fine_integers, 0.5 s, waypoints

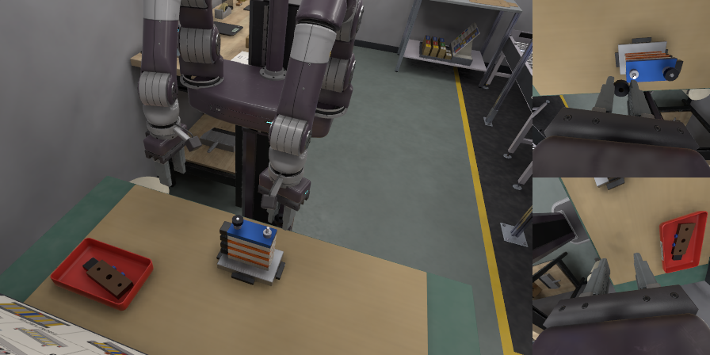R 399 -103 227, 0 0 -100, 99 -12 0, 44. L 428 181 214, 1 1 -100, -25 -97 -1, 26. Base. Camera 926 283 784, -72 -21 -66, -32 94 6
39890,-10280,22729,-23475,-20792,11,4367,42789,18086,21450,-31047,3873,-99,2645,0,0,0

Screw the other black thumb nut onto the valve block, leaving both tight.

39865,-10824,22747,-23520,-20831,144,4367,42333,15388,21463,-30972,5020,-112,1679,-1,-1,-1
